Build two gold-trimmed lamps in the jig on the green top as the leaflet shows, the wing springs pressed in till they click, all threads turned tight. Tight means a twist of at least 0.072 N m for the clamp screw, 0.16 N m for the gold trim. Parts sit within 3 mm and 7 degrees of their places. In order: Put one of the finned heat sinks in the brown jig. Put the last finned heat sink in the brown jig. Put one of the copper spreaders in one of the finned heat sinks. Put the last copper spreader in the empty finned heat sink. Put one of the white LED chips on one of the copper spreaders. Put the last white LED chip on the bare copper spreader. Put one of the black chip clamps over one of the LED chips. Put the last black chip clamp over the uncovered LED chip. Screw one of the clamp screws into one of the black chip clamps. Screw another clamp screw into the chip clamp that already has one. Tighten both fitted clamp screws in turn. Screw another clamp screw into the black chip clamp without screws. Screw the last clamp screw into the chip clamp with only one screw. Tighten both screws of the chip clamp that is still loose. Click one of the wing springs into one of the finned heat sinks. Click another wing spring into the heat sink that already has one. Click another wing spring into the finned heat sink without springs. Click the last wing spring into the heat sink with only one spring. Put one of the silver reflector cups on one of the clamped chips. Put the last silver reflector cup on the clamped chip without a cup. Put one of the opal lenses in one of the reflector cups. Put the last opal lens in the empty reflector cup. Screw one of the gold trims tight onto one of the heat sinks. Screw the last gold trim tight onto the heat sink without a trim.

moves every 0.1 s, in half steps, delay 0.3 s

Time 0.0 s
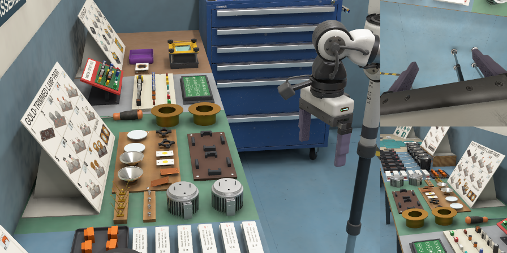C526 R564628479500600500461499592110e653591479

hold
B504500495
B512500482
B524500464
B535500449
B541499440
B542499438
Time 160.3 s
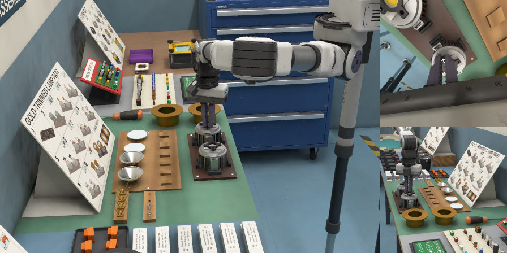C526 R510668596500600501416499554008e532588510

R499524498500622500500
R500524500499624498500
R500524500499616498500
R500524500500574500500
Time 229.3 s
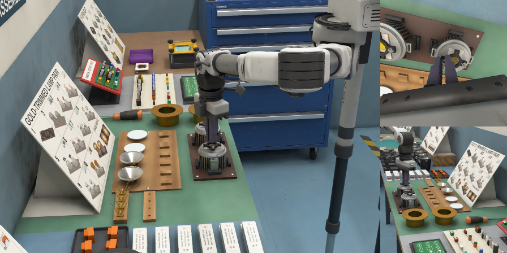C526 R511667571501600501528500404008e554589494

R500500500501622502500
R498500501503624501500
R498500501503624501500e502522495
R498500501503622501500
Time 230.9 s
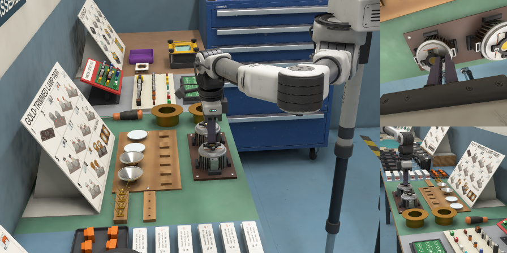C526 R511668571501600500516500599008e554599492

R497502499500574500506
hold
R500502500
hold
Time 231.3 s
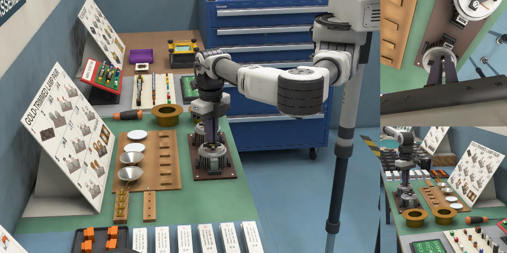C526 R511668571501600500581499559017e554601492

hold
R503502501502450499500
R503502501500400500500
R502502499499378498500
R500502500499378498500
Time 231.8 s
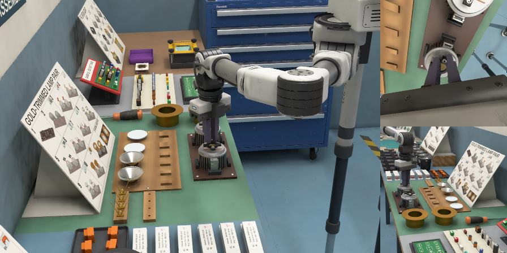C526 R511668571500600501579499562014e554601492

R500502500500378500500
R502502499500376500500
R502502499499376498500e500496500
R500502500499378498500
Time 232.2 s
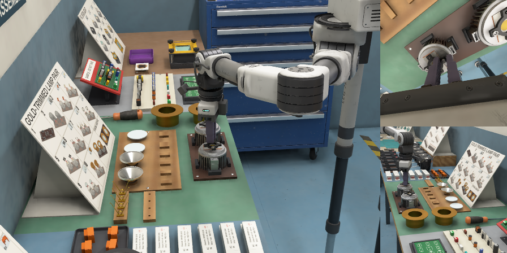C526 R511668571500600501504499600014e554598492

R500502500500378500500
R500502500500376500500
R500502500500376500500
R501502502502378499500
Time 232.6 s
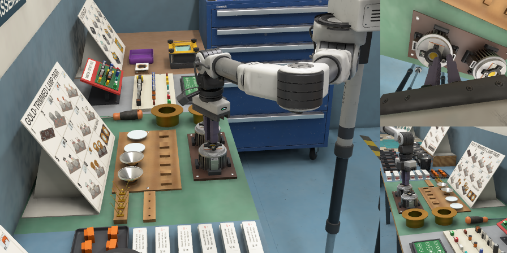C526 R511668571500600500424500565014e554596492

R503502501502378499500e503496501
R502502499499376498500
R502502499499376498500
R500502500500378500500
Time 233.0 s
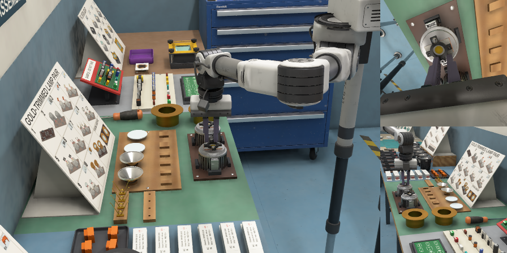C526 R511668572500600501402500482014e555594492

R502502499499378498500
R502502499499376498500e499494503
R500502500499376498500
R500502500500378500500
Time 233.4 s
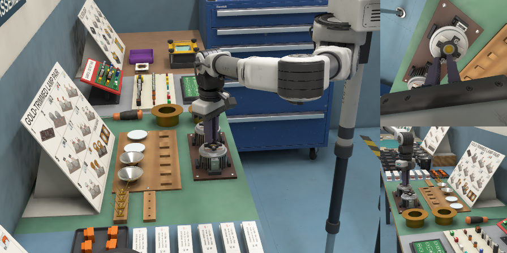C526 R511667572500600501453501412014e555591493

R502502499498378501500
R502502499499376498500
R500502500499376498500
R500502500500376500500
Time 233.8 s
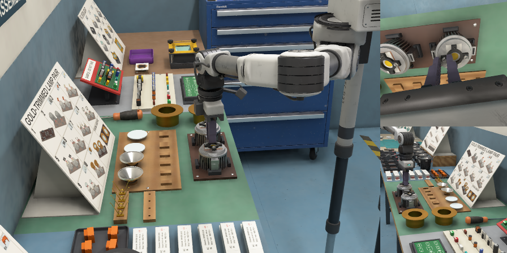C526 R511667571500600501550500413014e555589494

R503502501500378500500
R503502501499386498486e498490505
R500502500499426498500
hold
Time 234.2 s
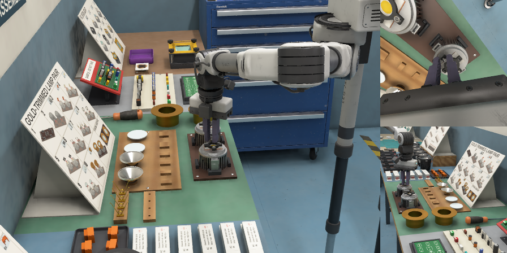C526 R512667571500600501599500485014e555584495

R500502500500496500500
R500502500
hold
hold
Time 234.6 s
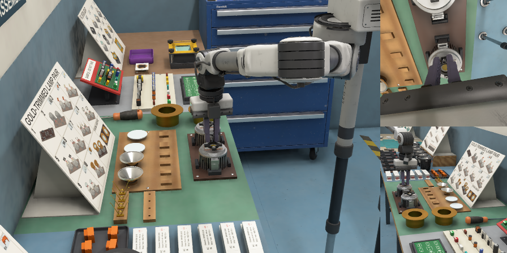C526 R512667572500600501598499518008e555584495

hold
R500502500500510500500
R500502500500550500500
R500502500500596500500
R499502498503620501500
R499502498503624501500
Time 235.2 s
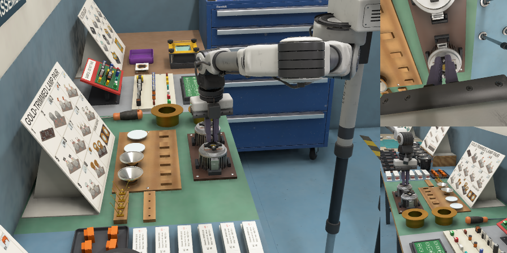C526 R512667572501600501599499512008e554584495

R497502499501624502500
R498502501500626500500e499522492
R498502501502626499500
R498502501503624501500
